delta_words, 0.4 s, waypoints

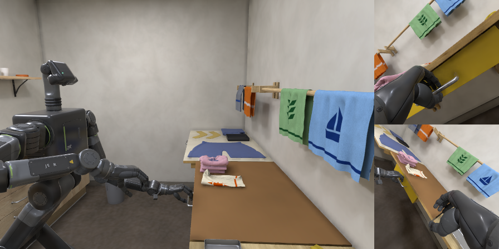R -197 388 786, 29 94 18, 80 -34 49, 36, tips 15 22 124, 21 73 125, 4 72 125, -13 72 122, -28 75 109. L 3 665 1215, 71 70 -4, -70 71 4, 14, tips 15 -32 124, 21 -61 125, 4 -62 125, -12 -62 122, -27 -64 110. Base. Camera 1390, 0 18 98, 100 1 0

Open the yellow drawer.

R right 0 tipaway 0 close 1t500500500i500499500m500500500r500500500l500500500 L up 1 away 1 close 14t502482494i499510497m500506498r500507500l500506500 B500500500
